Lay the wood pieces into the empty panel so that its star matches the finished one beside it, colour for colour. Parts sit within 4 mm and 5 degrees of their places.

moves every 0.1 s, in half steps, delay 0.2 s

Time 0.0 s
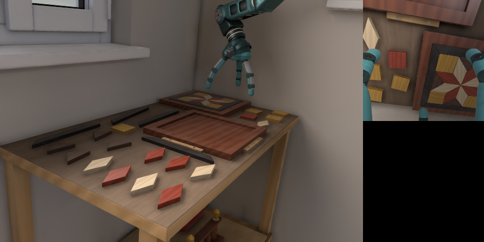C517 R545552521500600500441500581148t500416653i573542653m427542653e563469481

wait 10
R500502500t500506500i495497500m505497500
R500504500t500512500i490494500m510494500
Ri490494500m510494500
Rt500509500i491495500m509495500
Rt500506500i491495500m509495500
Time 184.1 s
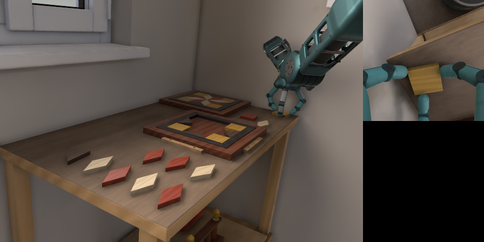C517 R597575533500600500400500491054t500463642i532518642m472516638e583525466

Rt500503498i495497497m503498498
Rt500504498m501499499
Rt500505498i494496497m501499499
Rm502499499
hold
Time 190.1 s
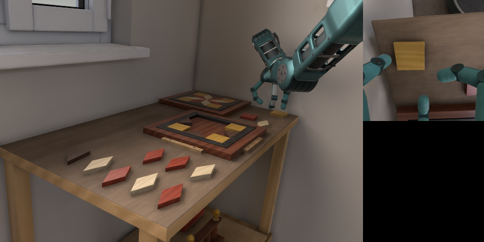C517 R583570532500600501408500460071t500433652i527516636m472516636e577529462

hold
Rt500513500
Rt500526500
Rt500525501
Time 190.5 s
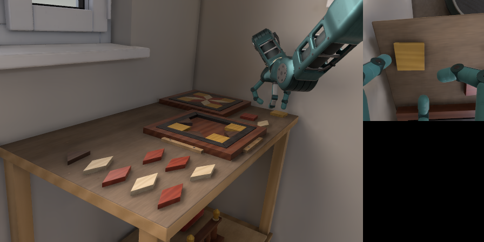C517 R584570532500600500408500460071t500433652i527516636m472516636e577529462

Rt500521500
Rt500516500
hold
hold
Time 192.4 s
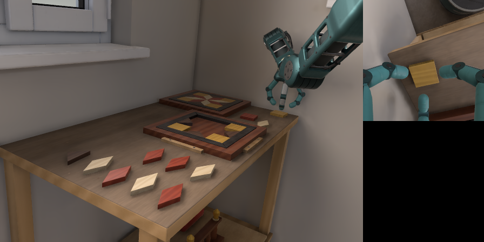C517 R595569532500600500401500485055t500465642i531518642m469518642e582527464

Rt500499501
hold
R500502500
R499510502
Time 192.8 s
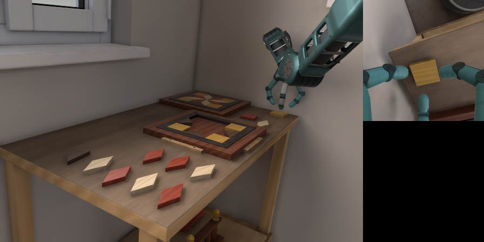C517 R595568532500600500401500485056t500464642i532518642m469518642e582526465

R499520502
R500526500
R500530500
R500522500
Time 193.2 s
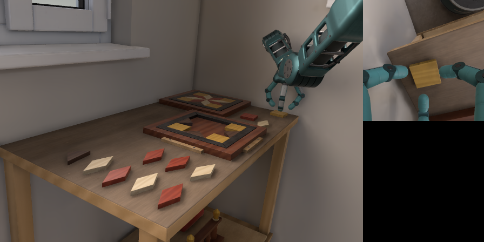C517 R595571532500600500401500485056t500464643i532518642m469518642e582526465

R500514500
R500506500
hold
hold
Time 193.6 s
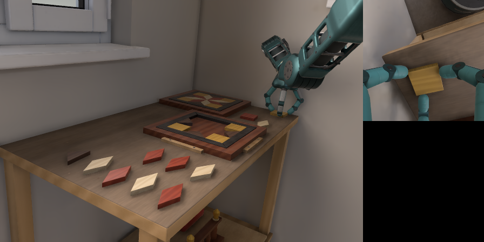C517 R595575532500600500401500485056t500464643i532518642m469518642e582527465

Rt500500499m504498494
hold
Rm504498495
Rt500502499i498499499m500500501
Rt500505498i495497498m502499501
Rt500505499i494496498m503498501
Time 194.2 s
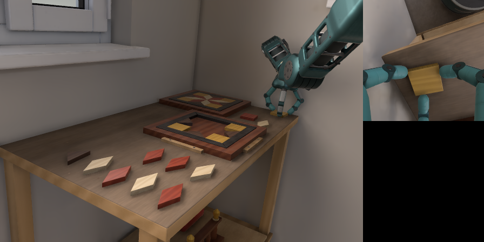C517 R595575532500600500401500485054t500463642i532518642m472516637e582527465

Rt500504498i494497497m504497498
Rt500503499
hold
Ri494497497m505497497
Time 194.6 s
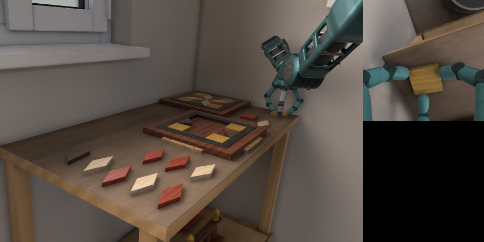C517 R595575532500600500401500485051t500466641i530517641m472516639e582527465

Rt500504499i493496498m506497497
hold
R500500500
R500496500
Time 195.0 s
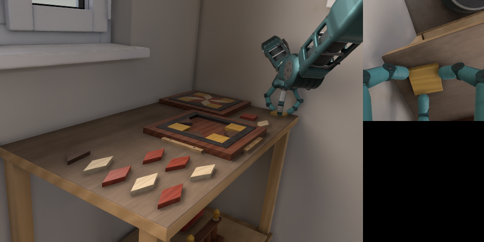C517 R595575532500600500401500485051t500465641i530517641m472516638e582527465

R500488500
R498476499
R482468491502490501500
R455464474502476501500
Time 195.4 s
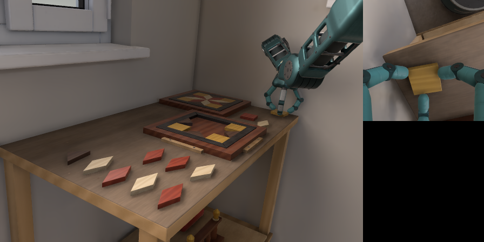C517 R595574532500600500401500485051t500465641i529517641m472516638e582527465

R427468458502460499500
R406474445504446499500
R393482438506438500500
R389488436506436500500
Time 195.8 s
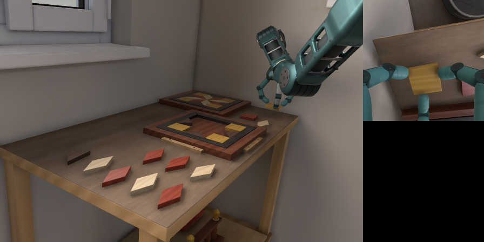C517 R584567526500600502406501465051t500465641i529517641m473516638e578532460

R389492436504434499500
R389494436505434497500
R389496438505432497500
R389498436505432497500
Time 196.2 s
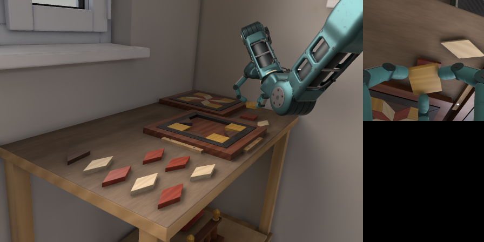C517 R561564513499600506432504426051t500465641i529517641m473516638e570542446

R389502436507430498500
R389504436507430496500
R393508440506434495500
R400510444506438495500
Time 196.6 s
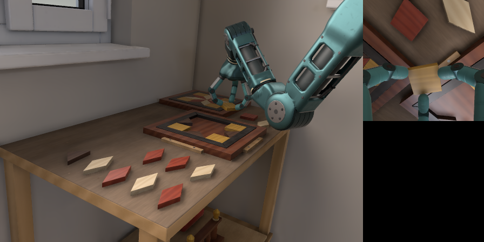C517 R538564500498599511476510403051t500465641i529517641m473516638e565547434

R419514456503450497500
R446516470502466499500
R473512484501482498500
R491506495500494500500
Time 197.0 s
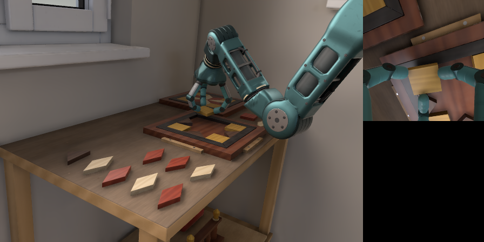C517 R520566489498599513516514402051t500465641i529517641m473516638e562549426

Rt500506497i495496497m505496497
hold
Ri495496497m505496497
R501500498504498499500i495496498m505496498
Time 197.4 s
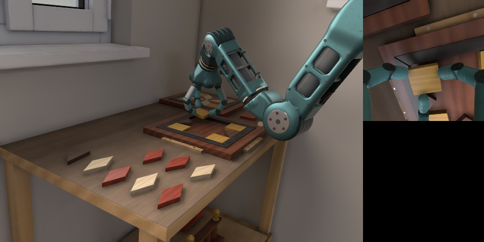C517 R518568488497599514521514403051t500465641i529517641m473516638e562549424

R502502494510492495500i495496498m505495498
R502502494510490493500i495496498m505495498
R499504496t500506498i495496498m505495497
R500506500i495496498m505495497
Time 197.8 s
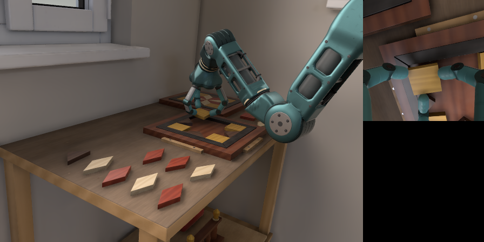C517 R518568488499598518525517405051t500465641i529517641m473516638e562550423

R500508500i495496498m505495497
R500508500i495496498m505495497
R500506500i495496498m505495497
Ri495496498m505495497
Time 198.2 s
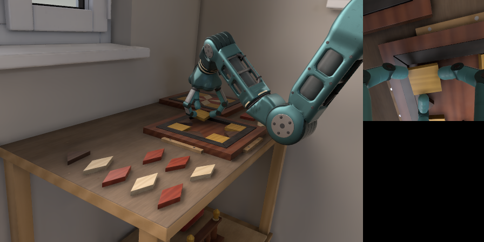C517 R518569487500598519526518405051t500465641i529517641m473516638e563551421

Ri495496498m505495497
Ri495496498m505495497
Ri495496498m505495497
R500500500502500499500i495496498m505495497
Ri495496498m505495497
R500500500500500500500i495496498m505495497
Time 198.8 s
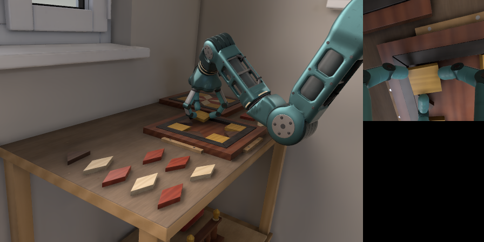C517 R518570487500598519526518405051t500465641i529517641m473516638e563551421

Rt500503499i498498499m502497499
Rt500499500i499500500m501500500
Rt500499501i501500502m499501502
Rt500498503i502501503m498501503
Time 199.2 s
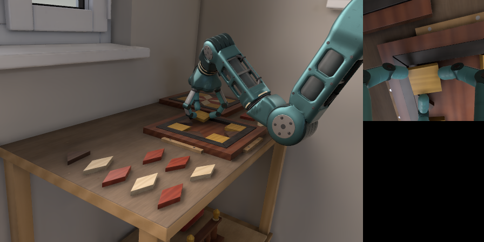C517 R518570487500598520526519405051t500465641i529517641m473516638e563551421

Rt500497504i504502505m495503507
Rt500498503i503502503
Rt500500501i502501501m496502504
hold
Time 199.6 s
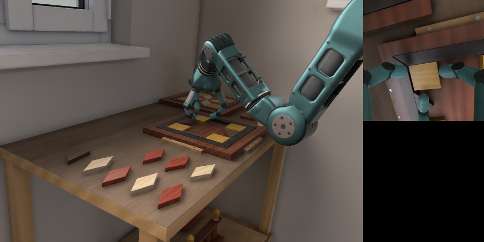C517 R518570487500598520526519405057t500462645i532519645m469518643e563551421

hold
Rt500499500
R500502500498500501500
R502504501490500505500
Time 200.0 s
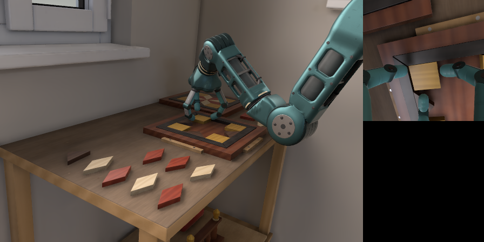C517 R518570487500598520526519405059t500463645i533519645m467519645e563551421

R500504506488500505500
R498502514
R497500516
R497500516
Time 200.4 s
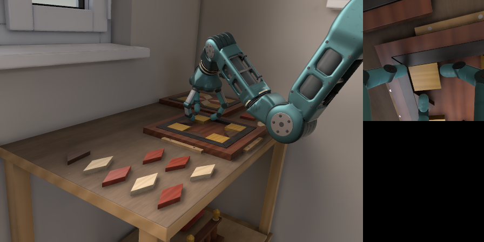C517 R518570488498599514526514404060t500461645i533519645m467519645e563550423

R497500512
hold
R500498500
R501494496
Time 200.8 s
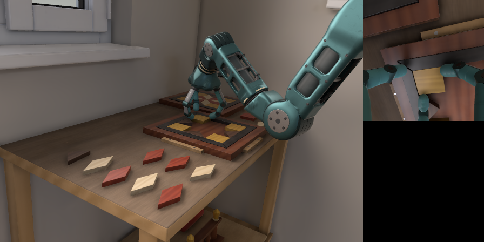C517 R517570491498599514526514404060t500461645i533519645m467519645e562549425

R501494496
hold
hold
hold
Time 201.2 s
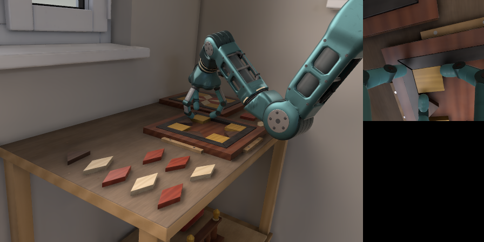C517 R517569490498599514526514404060t500461645i533519645m467519645e562549425

R500494500t500504495i495497492m505497492
R501486498t500511491i491495491m509495491
R497480495t500507497i498499500m502499500
R489478488t500498501i500500498m500500498
R468480468498502501500t500499498i498499498m502499498
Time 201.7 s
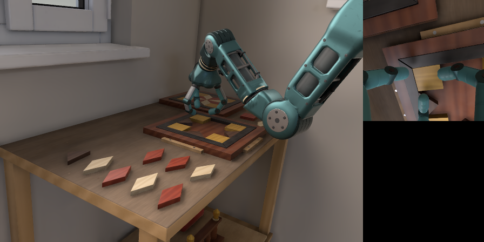C517 R517568490498599514526514404046t500468639i527516638m473516638e562549425

R444482442t500499497i498499496m502499496
R425486420496502499500t500502496i497498498m503498498
R415490406494502498500t500502498m502499499
R410494401494504498500t500503499i498499500
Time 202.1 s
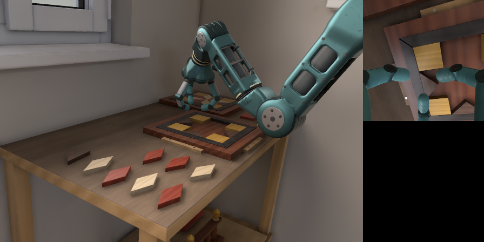C517 R509564482497599513525513404045t500468638i526515637m474515637e558548424

R410498401494504500500
R410500403494504500500t500502500
R410500403494504500500t500502500
R410502401494504500500
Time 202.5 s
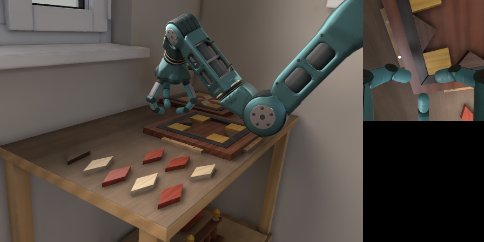C517 R491563461498600509522509403041t500471636i525514637m475514636e547545418

R410504401494506500500
R410506401494508498500
R410506403496508501500
R410510403496508501500
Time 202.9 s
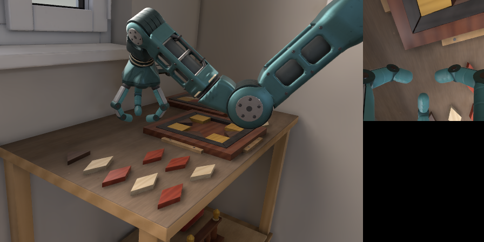C517 R472563440499600506519506402040t500472636i524514637m475514636e535539411

R412514403494510500500
R418518409494512500500
R425524420496512501500
R448526443498508501500
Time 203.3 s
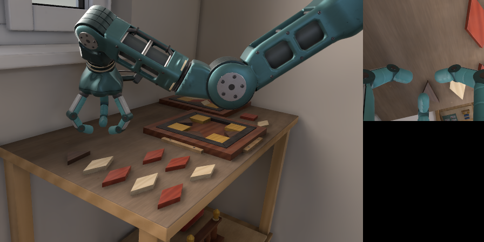C517 R454566420500600502512502401040t500472636i524514637m475514636e522527402

R472526467498504501500
R491518487
hold
hold
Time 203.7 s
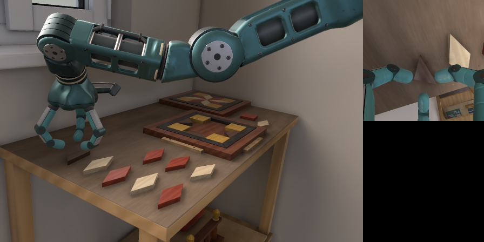C517 R445571409500600501507501400040t500472636i524514637m475514636e512514396

hold
R500502500
R499504502
R499506504
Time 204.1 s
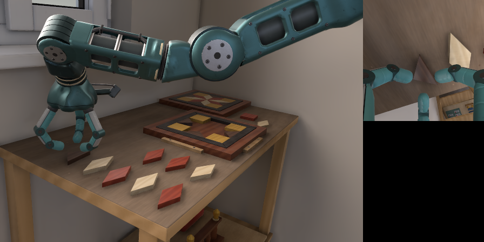C517 R445571409500600500507500400040t500472636i524514637m475514636e512514395

R501512504
R501520502
R501522502
R500518500
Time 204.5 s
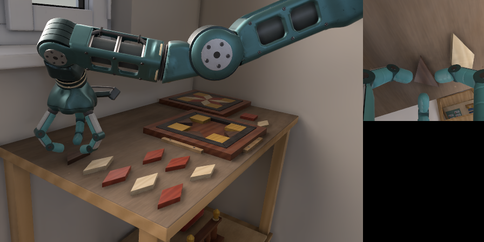C517 R444573410500600500507500400040t500472636i524514637m475514636e512513396

R500512500
hold
hold
R500500500
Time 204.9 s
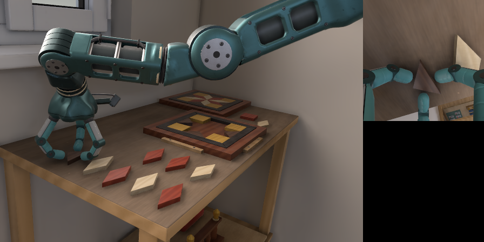C517 R445577410500600500507500400040t500472636i524514637m475514636e512513396

hold
Rt500504500i495497500m504498500
Rt500510500i491495500m509495500
Rt500511500i490494500m510494500
Rt500501499i498499498m502499498
R500500500t500500498i497498497m503498497
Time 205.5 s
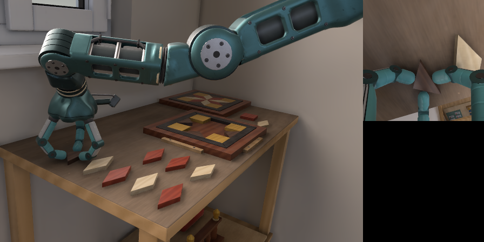C517 R444577410500600500507500400028t500478636i519511637m480512637e511513396

hold
Rt500503499i496498498m504498498
Rm504498499
hold
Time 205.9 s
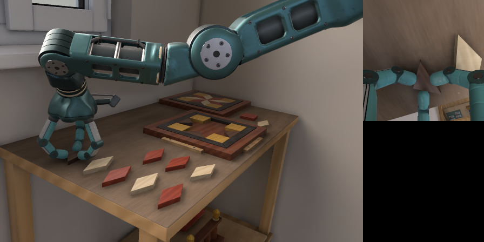C517 R444577410500600500507500400026t500479636i518510635m481511635e511513396

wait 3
R500498500
R500496500
R498488499
R496476501
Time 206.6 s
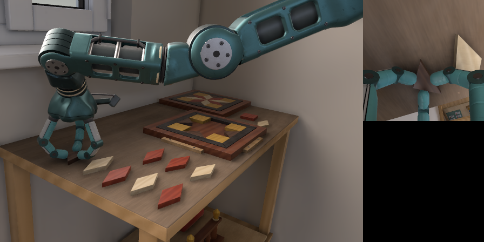C517 R444576410500600500507500400025t500479636i518510636m482511636e511513396

R492464506500510506500
R488454513500530521500
R489458516498542537500
R498470514497540547500
